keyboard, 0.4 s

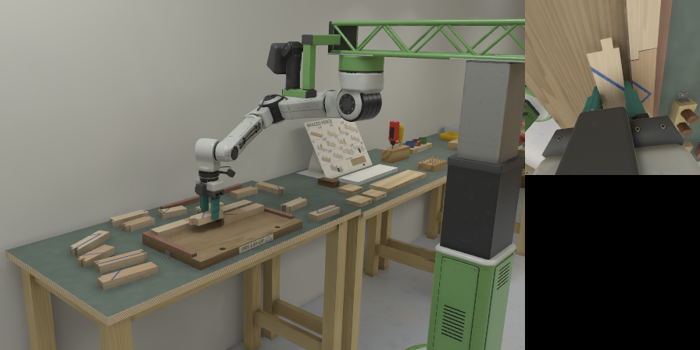R -175 601 1702, 0 100 0, -74 0 68, 41. Base. Camera 677, 0 26 97, 100 -1 0

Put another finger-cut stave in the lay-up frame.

> d1 f7 w1 x10
